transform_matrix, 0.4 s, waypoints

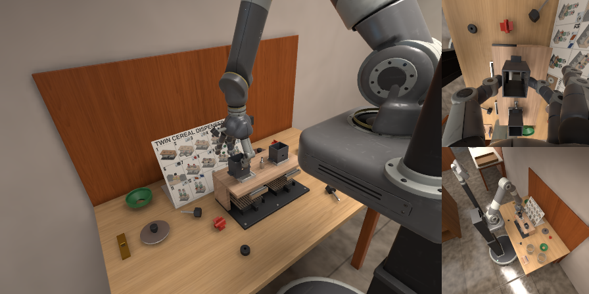R 441 118 238, 1 1 -100, 100 -3 1, 45, tips 0 -35 175, 30 100 175, 0 33 178, -30 95 176. Base. Camera -135 524 678, 76 -44 -48, -54 -84 -8
matrix: 0.025 1.000 0.009 0.441 1.000 -0.025 0.009 0.118 0.009 0.009 -1.000 0.238; gripper: 0.045; thumb: 0.000 -0.035 0.175; index: 0.030 0.100 0.175; middle: 0.000 0.033 0.178; ring: -0.030 0.095 0.176
base: 0.000 0.000 0.000

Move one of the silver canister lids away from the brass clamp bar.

matrix: -0.006 1.000 0.003 0.449 1.000 0.006 0.002 0.090 0.002 0.003 -1.000 0.222; gripper: 0.030; thumb: 0.000 -0.017 0.171; middle: 0.000 0.006 0.169
